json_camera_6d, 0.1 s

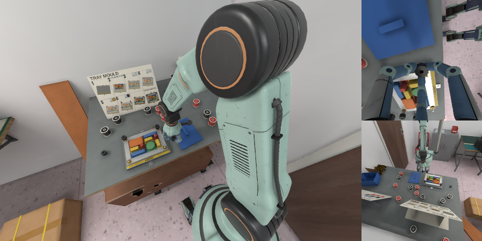R -40 99 683, 1 62 79, -29 76 -59, 24, tips 0 -20 146, 17 9 146, -18 10 146. Base. Head -25 52. Camera 1521, 0 -62 -79
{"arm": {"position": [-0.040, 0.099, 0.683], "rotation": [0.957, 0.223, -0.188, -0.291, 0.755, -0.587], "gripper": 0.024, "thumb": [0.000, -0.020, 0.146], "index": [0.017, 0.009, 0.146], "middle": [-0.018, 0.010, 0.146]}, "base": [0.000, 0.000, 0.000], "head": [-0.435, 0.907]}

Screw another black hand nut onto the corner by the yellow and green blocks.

{"arm": {"position": [-0.072, 0.117, 0.677], "rotation": [0.996, -0.074, 0.054, 0.091, 0.780, -0.619], "gripper": 0.010, "thumb": [0.000, -0.012, 0.143], "index": [0.007, 0.004, 0.141], "middle": [-0.007, 0.002, 0.140]}, "base": [0.000, 0.000, 0.000], "head": [-0.436, 0.905]}
